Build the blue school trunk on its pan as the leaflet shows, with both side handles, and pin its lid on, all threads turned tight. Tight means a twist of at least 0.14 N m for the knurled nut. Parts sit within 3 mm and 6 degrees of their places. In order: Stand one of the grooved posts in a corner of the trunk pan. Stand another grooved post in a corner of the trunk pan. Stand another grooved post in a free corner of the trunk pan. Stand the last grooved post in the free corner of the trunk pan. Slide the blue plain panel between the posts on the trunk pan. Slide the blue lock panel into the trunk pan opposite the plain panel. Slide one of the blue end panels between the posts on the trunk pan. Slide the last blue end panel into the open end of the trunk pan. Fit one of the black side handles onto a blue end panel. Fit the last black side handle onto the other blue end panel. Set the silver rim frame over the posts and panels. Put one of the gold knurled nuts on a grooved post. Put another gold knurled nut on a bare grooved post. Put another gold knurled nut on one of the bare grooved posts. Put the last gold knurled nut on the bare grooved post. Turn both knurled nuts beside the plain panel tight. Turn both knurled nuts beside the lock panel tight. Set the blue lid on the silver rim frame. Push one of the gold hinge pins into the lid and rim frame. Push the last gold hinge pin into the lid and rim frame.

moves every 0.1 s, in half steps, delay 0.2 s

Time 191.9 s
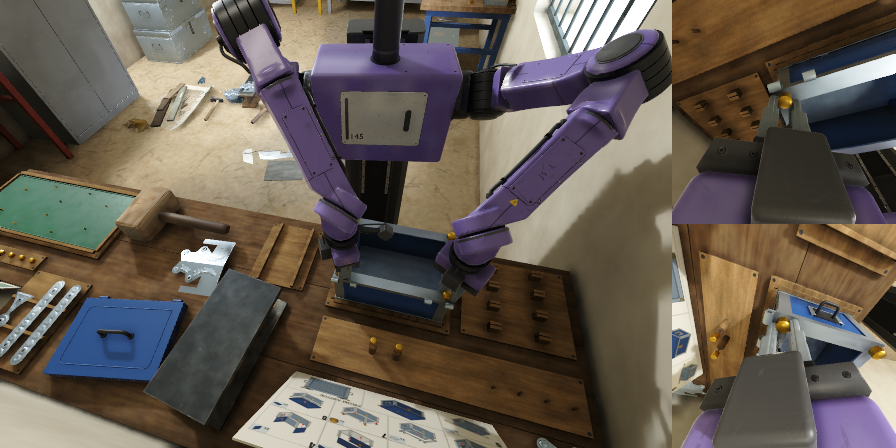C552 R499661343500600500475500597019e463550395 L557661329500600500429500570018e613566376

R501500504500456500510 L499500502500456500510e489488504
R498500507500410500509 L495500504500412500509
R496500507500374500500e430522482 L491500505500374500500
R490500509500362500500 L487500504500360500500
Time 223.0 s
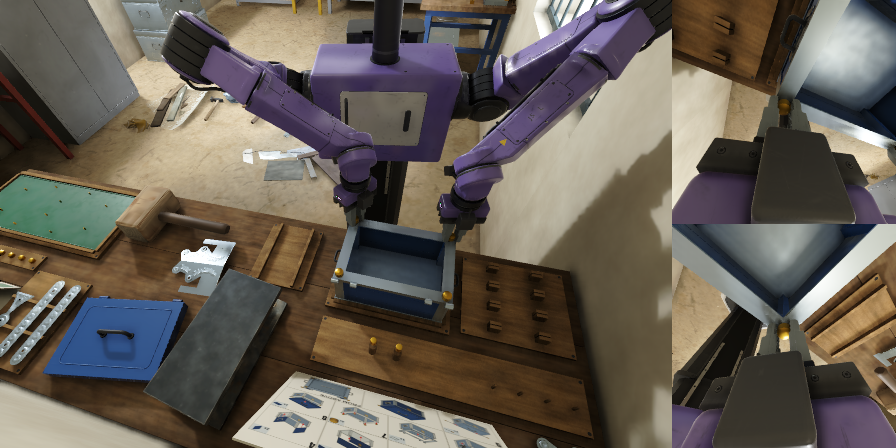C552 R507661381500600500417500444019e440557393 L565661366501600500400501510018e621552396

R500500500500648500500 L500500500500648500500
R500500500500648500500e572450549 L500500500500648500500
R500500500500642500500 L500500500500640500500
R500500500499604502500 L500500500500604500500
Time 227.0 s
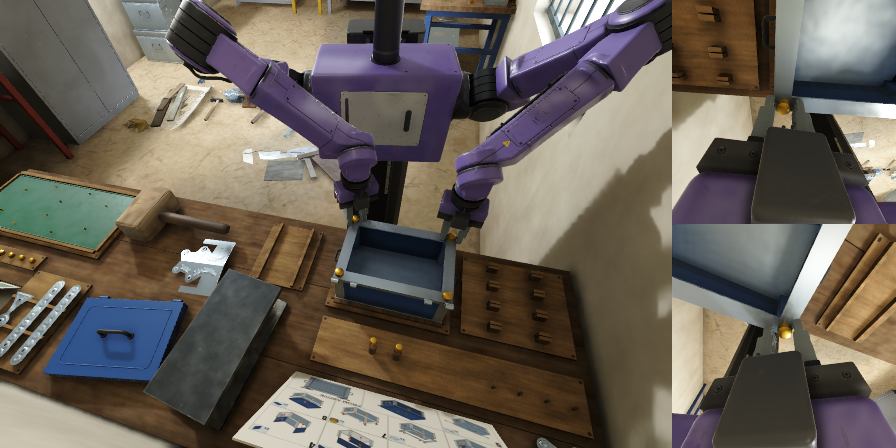C552 R507661381500600500409500458028e442555394 L565661366500600500404500526027e624554396

R500500500500554500500 L502500499500554500500
R502500499500606500500e535458525 L502500499500606500500e551546482
R502500501500634500500 L502500499500636500500
R502500501500646500500e558442541 L502500499501646502500
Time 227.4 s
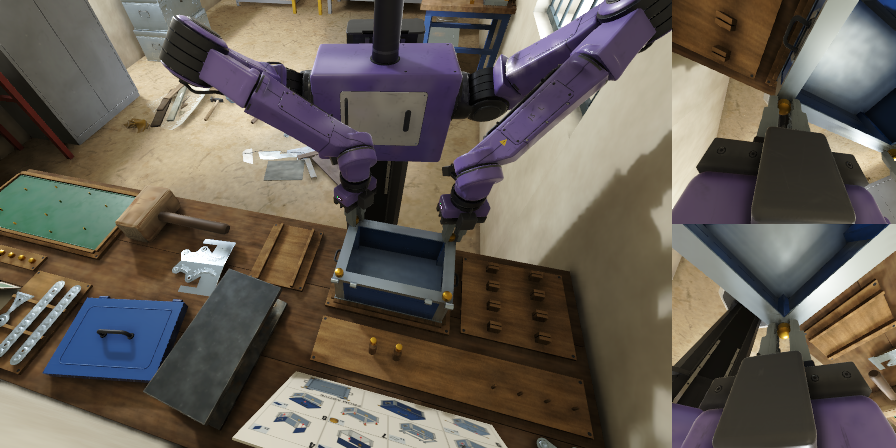C552 R507661381500600500422500438019e439558393 L565661366500600500400500502018e621552397

R502500499500648500500 L500500500501648502500
R500500500500650500500e567448547 L500500500500648500500e548562485
R500500500500650500500 L500500500500648500500
R500500500498624501500e561464542 L500500500500624500500
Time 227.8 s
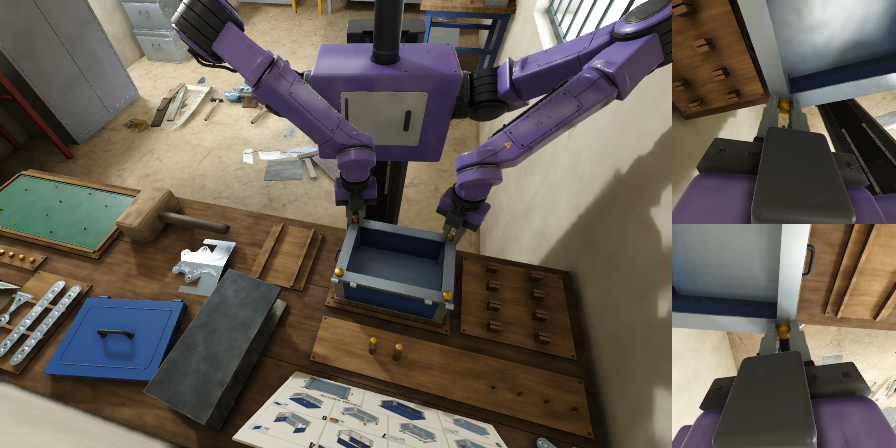C552 R507661381500600500400500508019e448549399 L565661366500600500429500571018e630561394

R500500500498580501500 L500500500500580500500
R500500500498514501510 L500500500500514500510
R500500500500446500509 L500500500500446500509e491484505
R500500500500394500500 L500500500500394500500
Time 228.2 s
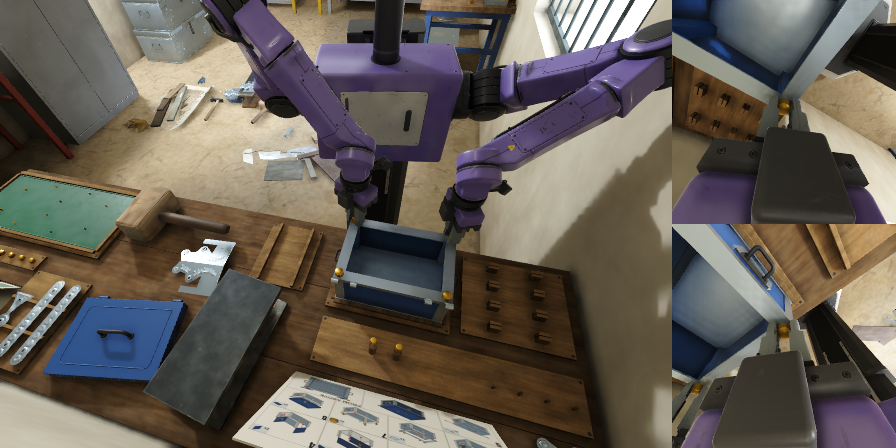C552 R507661381500600500430500571019e457543405 L565661366500600500492500600018e635568392

R499500498500366500500e433544453 L498500501500366500500e468454512
R498498499500356500500 L498498501500356500500
R498500499500352500500e431558452 L498498501500352500500e455444516
R500500500500352500500 L500500500500352500500
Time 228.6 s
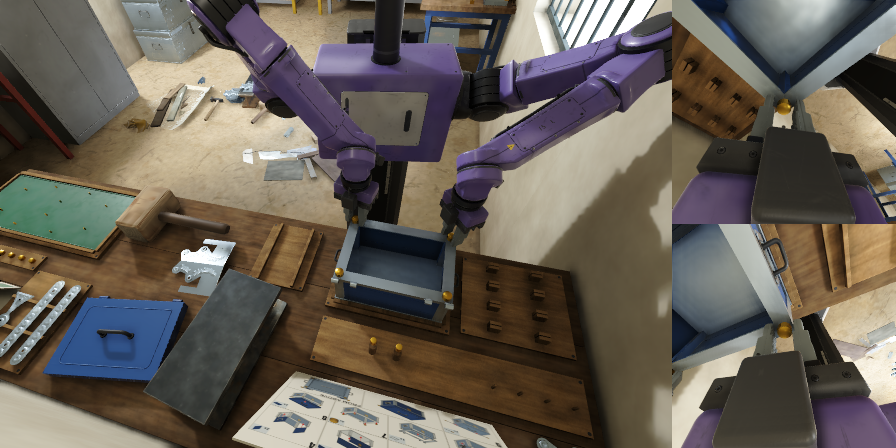C552 R507661381500600500407500537028e452546401 L566661366500600500453500588028e633564393

R500500500498352501500e441564457 L502500499500350500500e443440519
R499500498498376501500 L502500499500376500500
R499500498500420500500 L500498500500418500500
R500500500500486500473 L500500500500486500473
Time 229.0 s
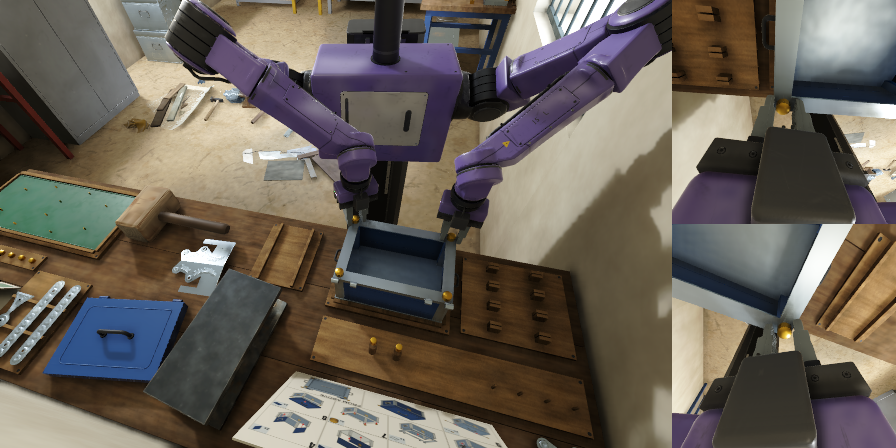C552 R507661381500600501409500458028e441556394 L565661366500600500404500526027e625555395

R502500499500554500500e519478513 L500500500500554500500e529526491
R502500499500606500500 L502500499501606502500
R502500499500634500500e550444535 L500500500501634502500
R502500499500646500500 L500500500501646502500
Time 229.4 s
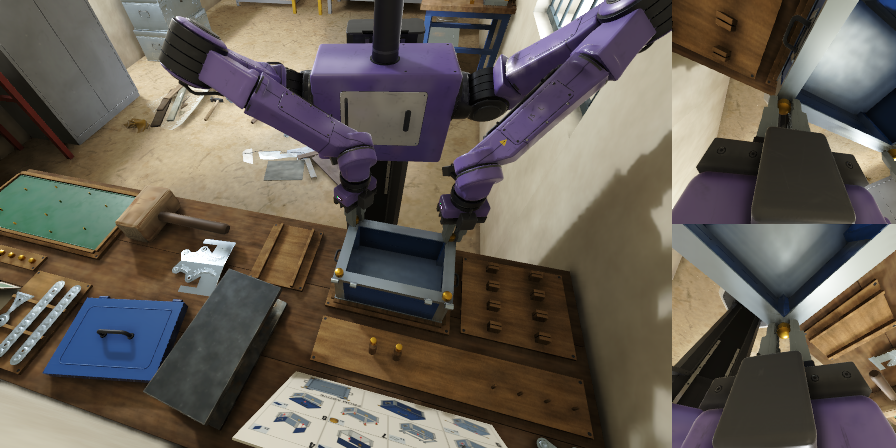C552 R507661381500600500422500438019e439559392 L565661366501600500400501503018e621552396

R502500499500650500500e565442543 L500500500500650500500e553562482
R500500500500650500500 L500500500500650500500
R500498500500650500500e570452550 L500500500501648502500
R500498500499624502500 L500500500501624502500
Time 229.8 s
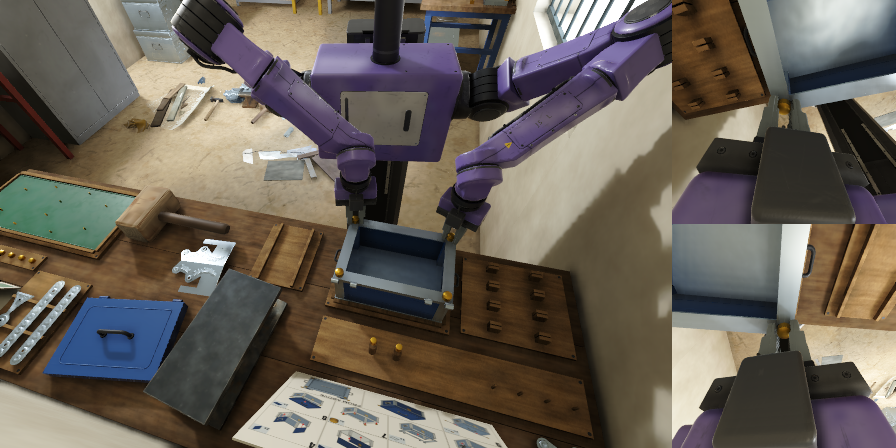C552 R507661381500600501400500508019e447550398 L565661366501600500429500571018e630561393

R500498500499582502500 L500500500500580500500
hold
L500500500500514500500
hold
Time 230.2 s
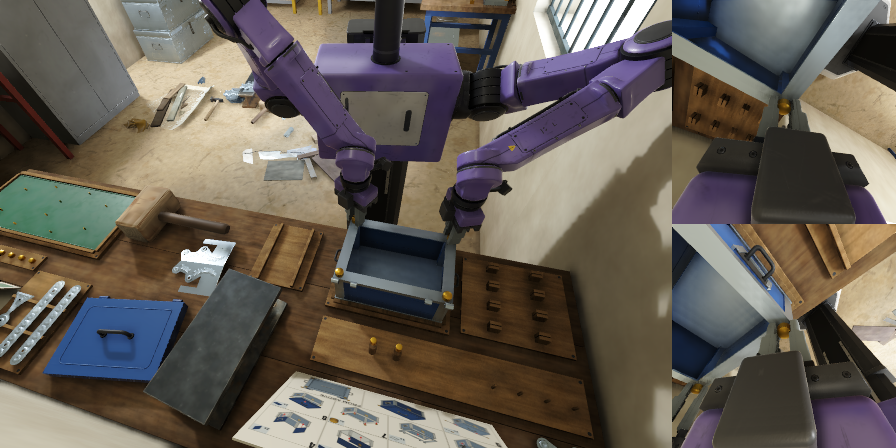C552 R507661381500600500426500568019e457543405 L565661366500600500487500599018e636568392

R500498500500500500500
hold
R500498500500492500510 L500500500500492500510
R500498500500454500509e471514482 L500500500500454500509e492490502
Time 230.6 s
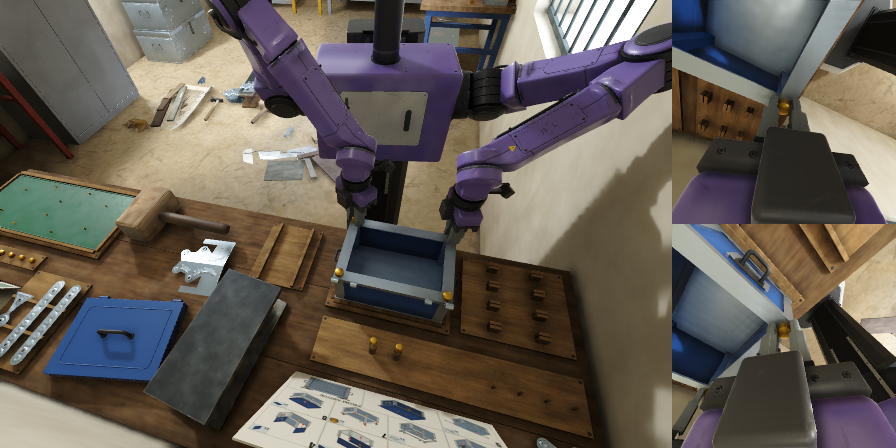C552 R507661381500600500434500575019e459542406 L565661366500600500498500600018e636569392

R500498500500410500500 L500500500500410500500
R498500501500374500500e434542455 L500500500500376500500e472458511
R498502499500358500500 L498500501500360500500
R498502499500354500500e429558453 L498500501500354500500e457444515
